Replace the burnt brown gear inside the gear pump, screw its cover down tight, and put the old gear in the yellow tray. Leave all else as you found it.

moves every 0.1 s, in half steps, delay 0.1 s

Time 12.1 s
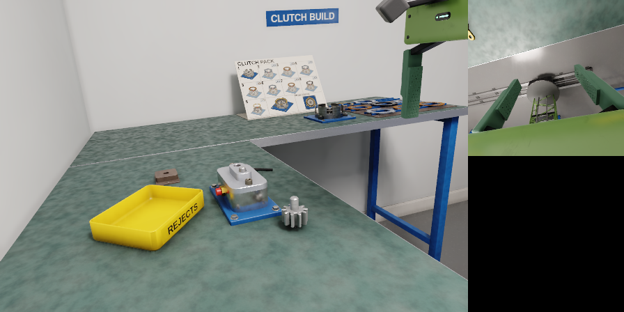C516 R566524347500600500472500596104e651382342

hold
B500497495
B500490483
B500479466
B501470451
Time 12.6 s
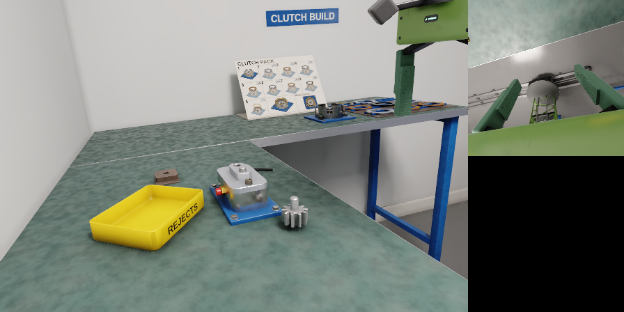C516 R565524360500600500477500597104e650382351

B502463440
B503460434
B505459432
B508462436
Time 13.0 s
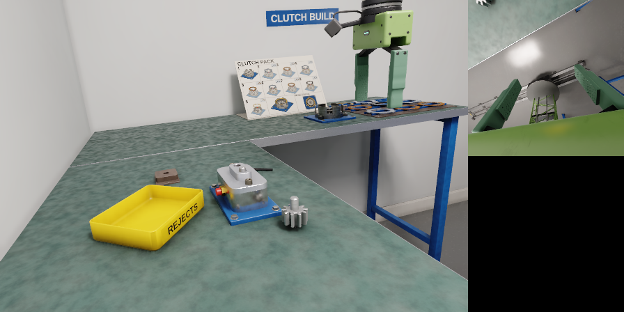C516 R567524410500600500496500600104e648382385

B508468445
B507476457
B505485473
hold
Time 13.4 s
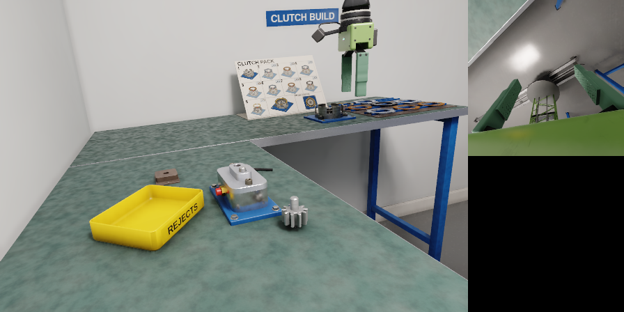C516 R571524444500600499509501600104e649382408

hold
hold
hold
hold
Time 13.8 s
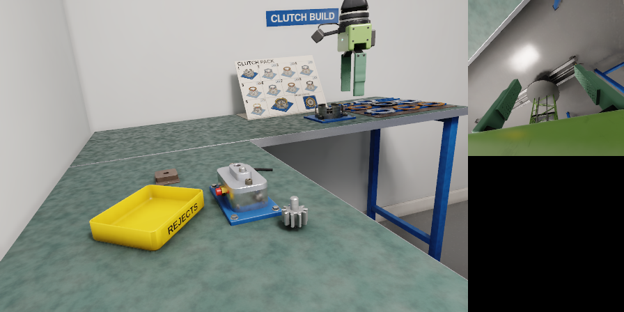C516 R571524443500600500509500600104e649382408

hold
R469508497500502500460
R436516489500506500460
R403526484500510500460
R386530483500512500460
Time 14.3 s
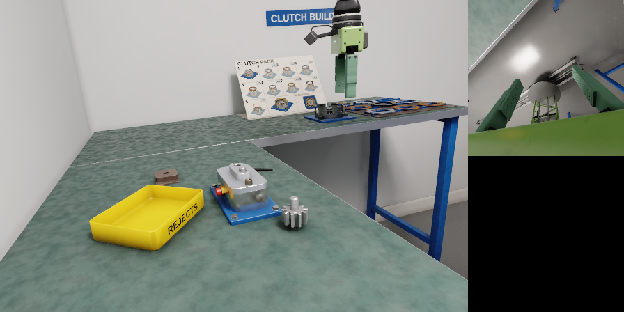C516 R562526442500600500512500599082e639387408

R376536480500512500460
R378540480500512500460
R382538481500512502471
R382544483500512502500
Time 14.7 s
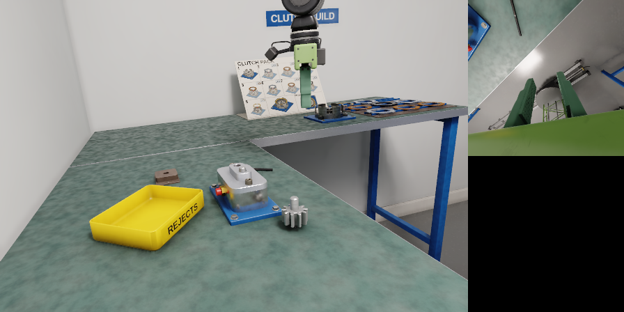C516 R536534438501600500521500598025e619400409

R388552484500510502500
R396558483500510502500
R417566486500508502500
R440568491500506500500
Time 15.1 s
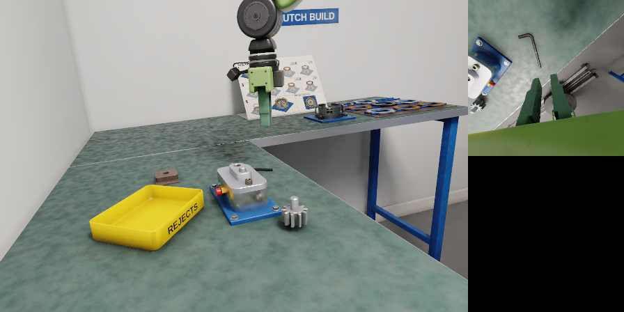C516 R513545434501600500529500596018e601416409

R467552497
R488530500
R502510500
R502504500500500502500
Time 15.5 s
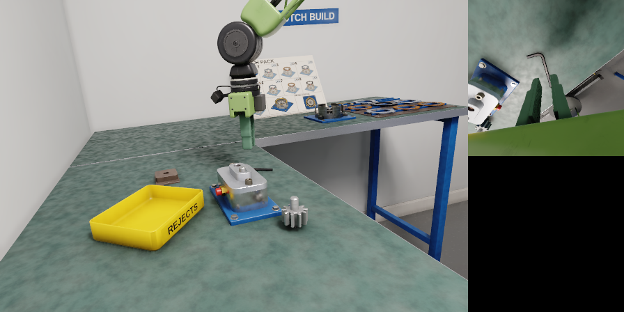C516 R507555434501600500530500595018e595422409

hold
hold
hold
R498522500
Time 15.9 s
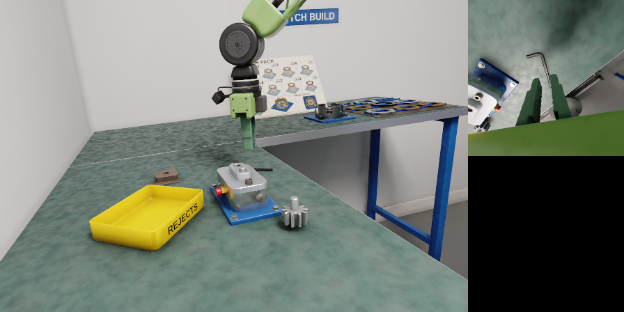C516 R507555434500600500530500595018e595421409

R498546502
R496560503
R498556502
R500542500
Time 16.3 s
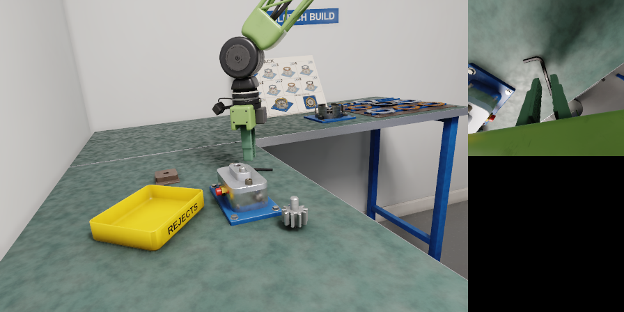C516 R506563434500600500530500595018e592426410

R500524500
R500508500
R500504500
hold
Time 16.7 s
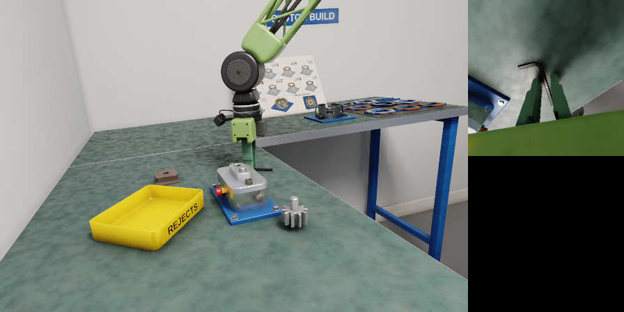C516 R506569434500600500530500595018e589429411

hold
hold
R500502500500500500482
hold
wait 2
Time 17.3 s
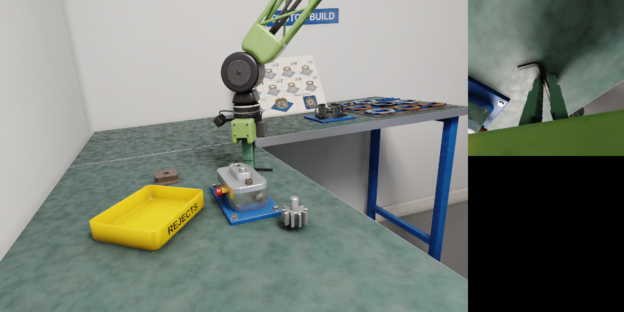C516 R506569434500600500530500595006e589429411

hold
hold
R500492500
R500462500
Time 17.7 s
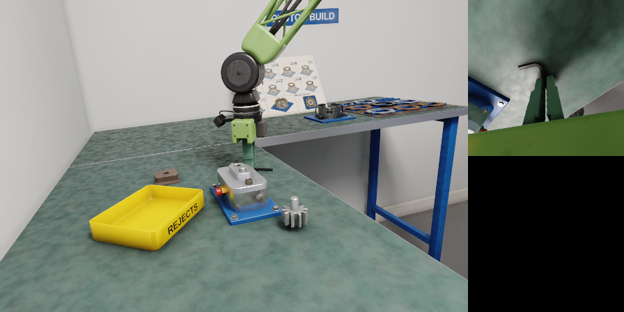C516 R506569434500600500530500595005e589429411

R500428498
R499404490500496500500
R494402477500490500500
R488422449500478500500
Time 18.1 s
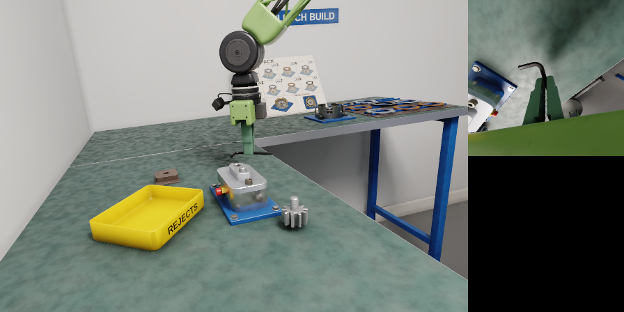C516 R506553433500600500528500596005e597420408

R482448420500466498500
R476476392500456498500
R474492379500450500500
R474504379500448500500
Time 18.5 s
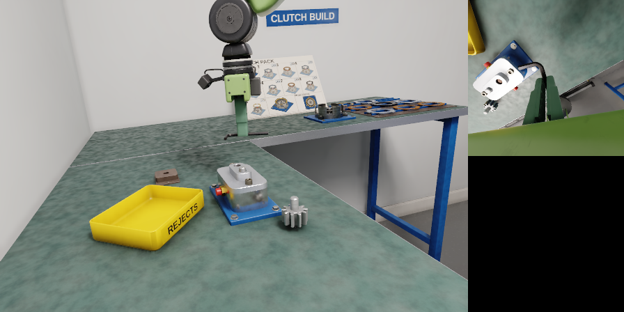C516 R502544414500600500501500600005e596417395

R475512390500452500500
R483524428498468500500
R493532465498486500500
R496534488498496500500
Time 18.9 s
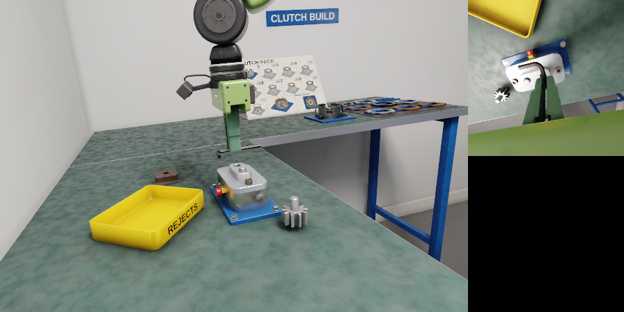C516 R498547394500600500472500596005e593420386

R499528496
R500516500
hold
hold
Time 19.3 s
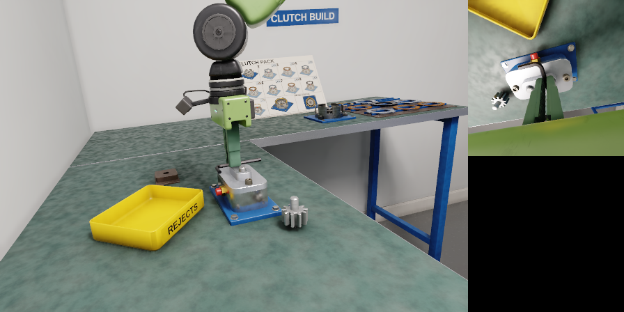C516 R497552393500600500471500596005e591422386

R500498502500500500518
R500496502
R500496500
R496498499
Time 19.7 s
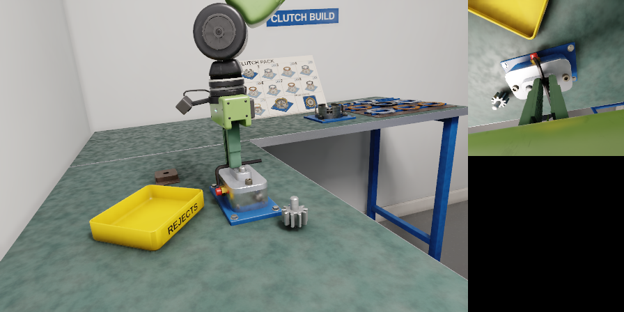C516 R497552393500600500471500596019e591421386

R474500492500504500500
R455502484500508500500
R455504484500508500500
R470506490
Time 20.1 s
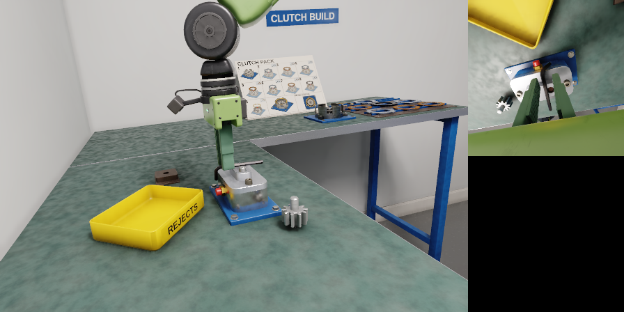C516 R491552391500600500475500597024e587426384

R483514494500502502500
R491522495
R498516498
hold
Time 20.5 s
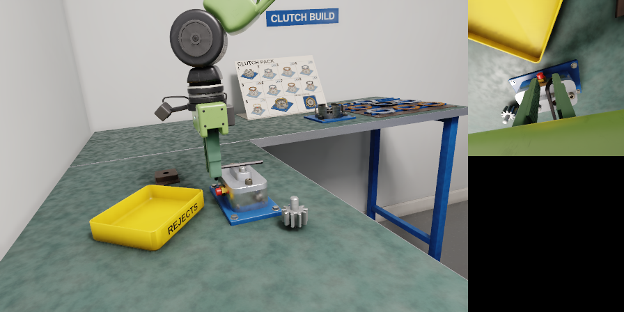C516 R488555390500600500476500597024e585429384

hold
hold
hold
hold
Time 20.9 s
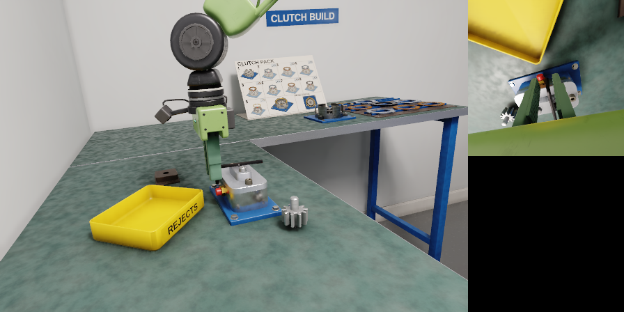C516 R488555390500600500476500597024e585429384

hold
R500500498
hold
hold
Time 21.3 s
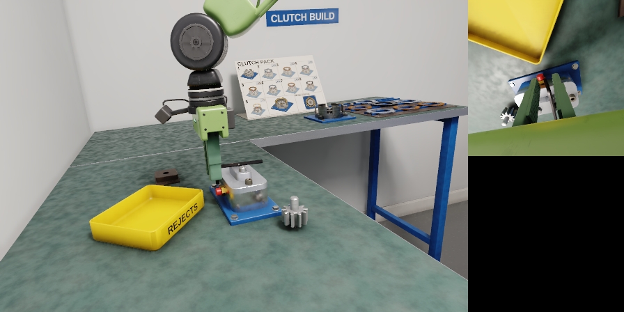C516 R488555390500600500476500597024e585429384

hold
hold
hold
R500500500500500500476
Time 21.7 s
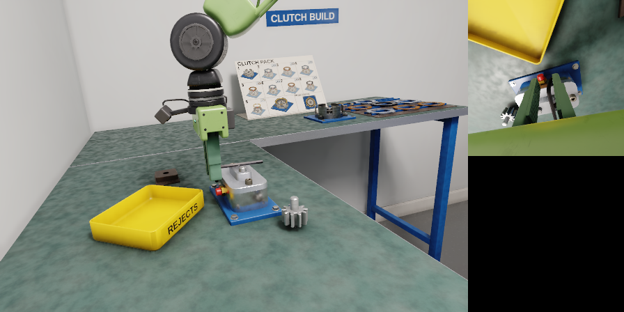C516 R488555390500600500476500597024e585429384

hold
hold
hold
hold
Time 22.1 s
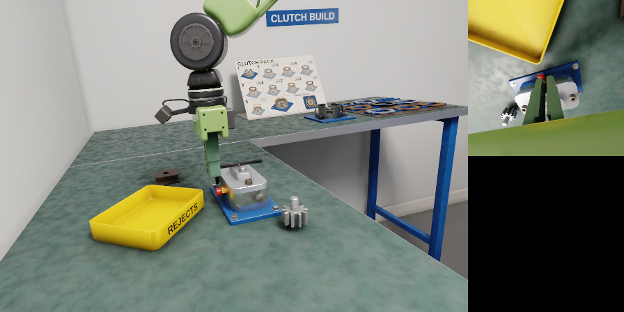C516 R488555390500600500476500597005e585429384

hold
R500498500
R500478500
R502456502500504500500
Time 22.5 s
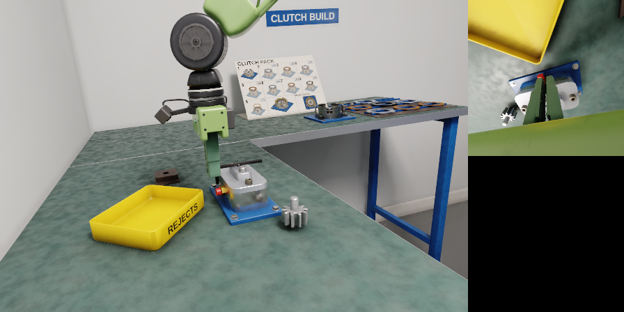C516 R488555390500600500476500597005e585428384

R505456509500518500500
R507474519500534500500
R513490530500556498500
R518496542500576500500
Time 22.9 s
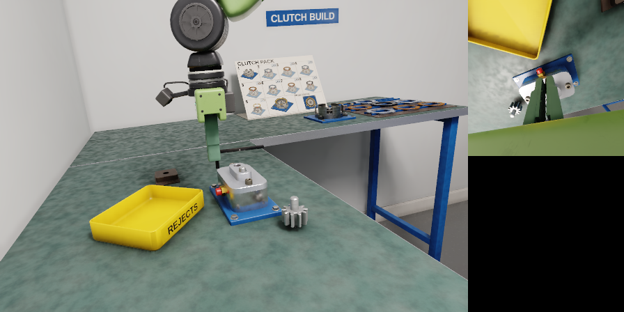C516 R489547392499600500489500599005e588425385

R521500547500584500500
R521500547500586500500
R518500542502576500500
R515498530502552500500
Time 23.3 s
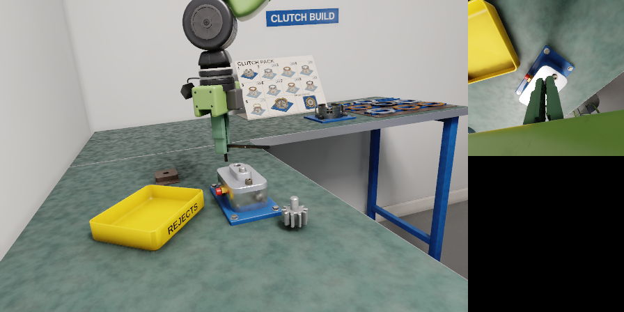C516 R493547403500600500554500584005e591422391

R506500513500528500500
R501500506
R500500502
hold
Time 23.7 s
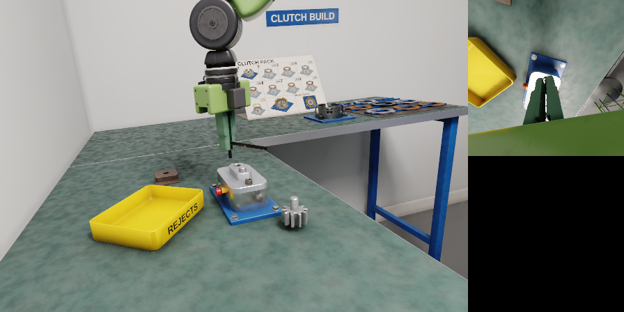C516 R495547406500600500569500573005e592422392

hold
hold
R501504496507502507500
R503506491515504516500
R504504487515504520500
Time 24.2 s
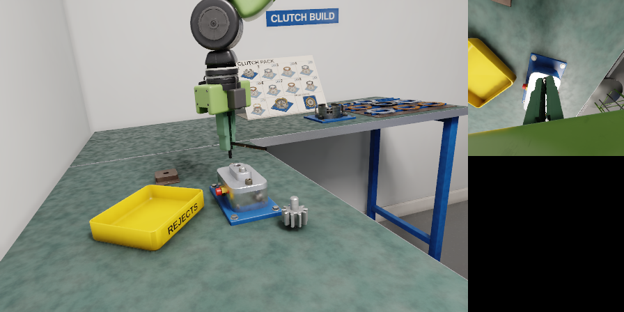C516 R495548405496600504569500572005e593419390

R503506491515504518500
R502506498
R500506498503500504500
R500506500500496500500
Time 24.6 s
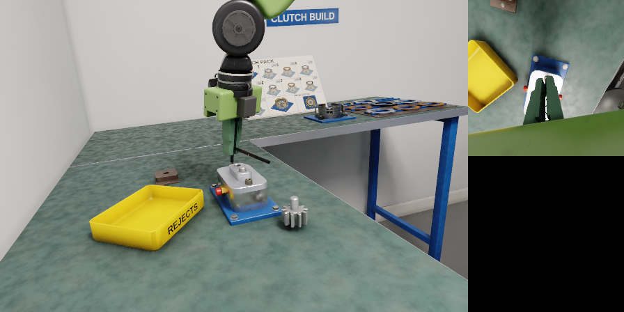C516 R495549404486598512571501571005e596417387

R502504498500494498500
R502504500495502497500
R502504500491510491500
R500504500485504484500
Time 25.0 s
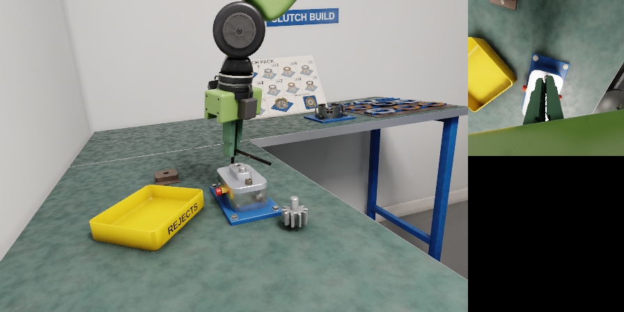C516 R496550403488599510571502571005e595418388

R498506500483494480500
R498504502488496486500
R498504502
R498504500500502500500
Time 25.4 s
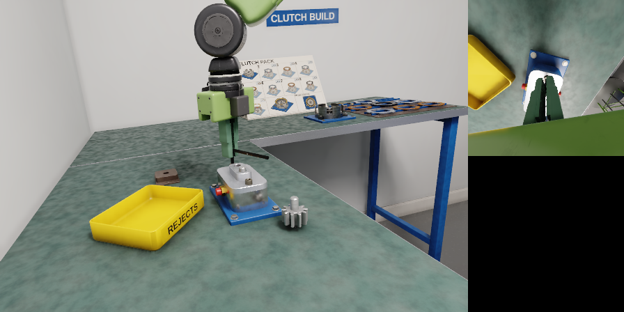C516 R496550403499600500570500571005e591422391

hold
R498500500500500502500
hold
R500500500500500500500
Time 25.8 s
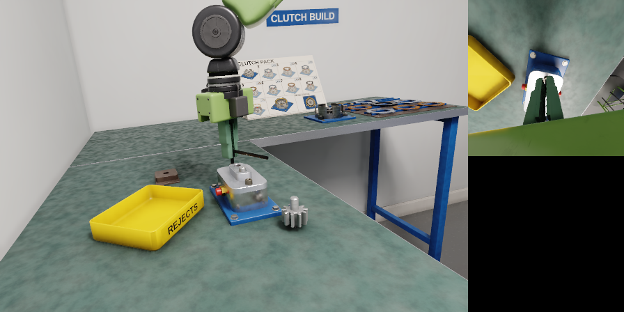C516 R496551403499600500571500571005e591422391

hold
hold
hold
R500500500500500500510
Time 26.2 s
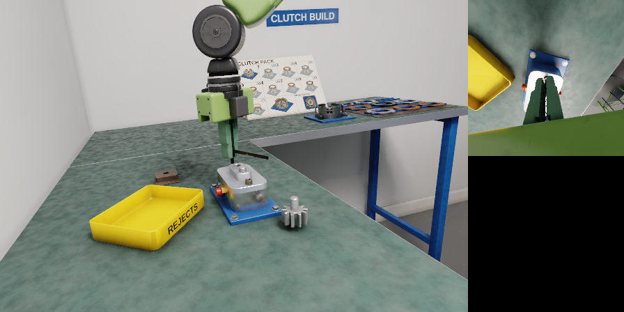C516 R496551403500600500571500571005e591422391

R500500500500500500508
hold
hold
hold
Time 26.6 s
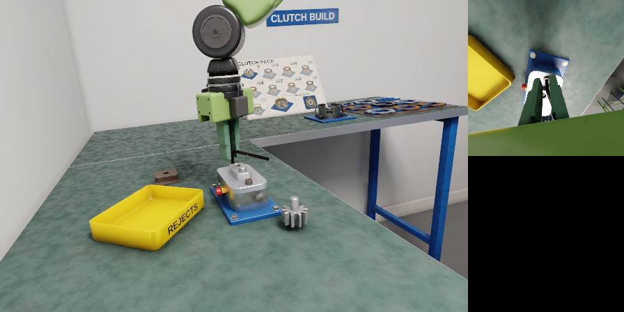C516 R496551403500600500571500571014e591422391

R514496486500494500500
R534492471500484500500
R539490474500462500500
R533498493500436498500
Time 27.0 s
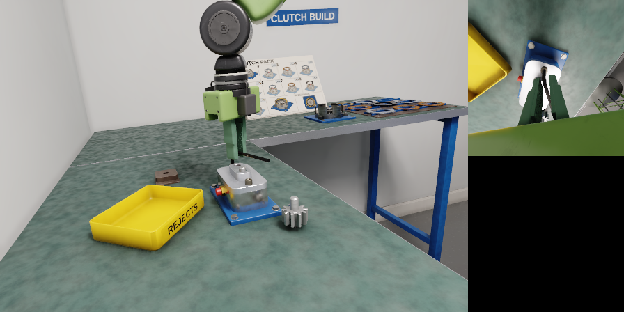C516 R501549399499600500560500580014e594418389

R524502509500422498500
R515498516500420500500
R507500521500420500500
R499502520500420500500
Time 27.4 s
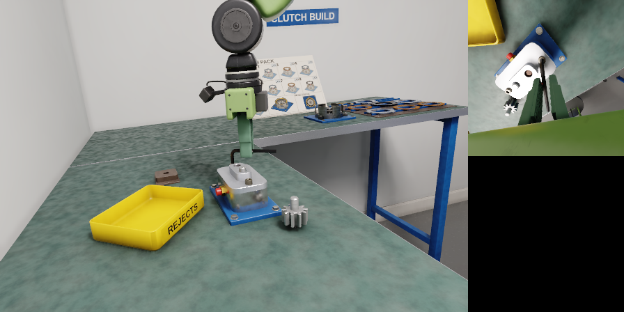C516 R505549402500600500505500600014e596416390

R491500518500420500500
R486500516500426500500
R478502503500464502500
R470504490499506506500
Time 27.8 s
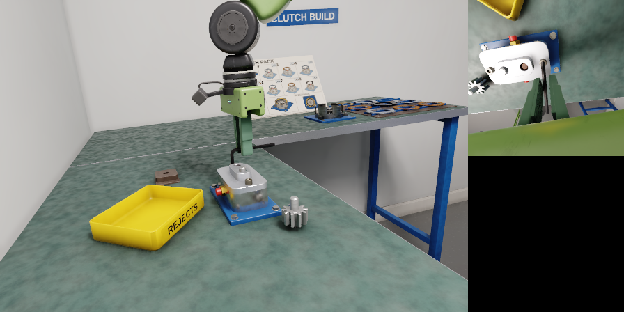C516 R502550405499600500459500591014e595418392

R467504483497516507500
R470504486497508507500
R479504493
hold
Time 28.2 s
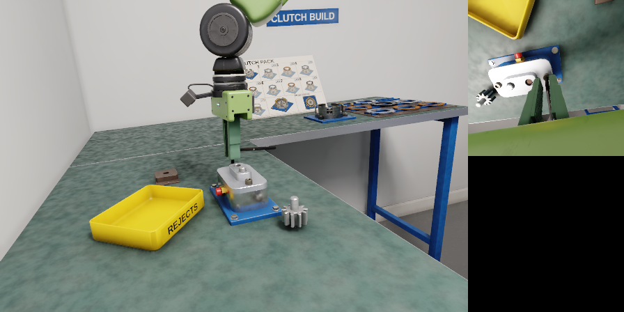C516 R496550402495600498466500594014e592421391

R500500498500500502500
hold
hold
hold
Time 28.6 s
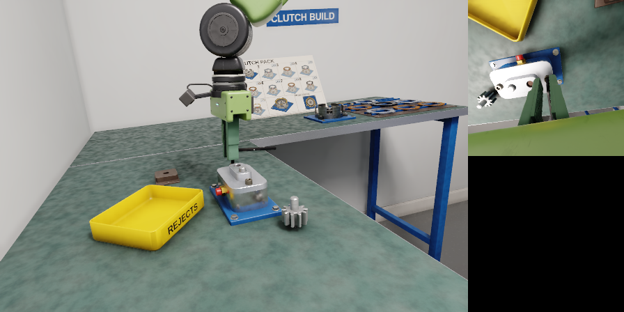C516 R496550402494600498466500594014e593420391

hold
hold
R498500502
hold
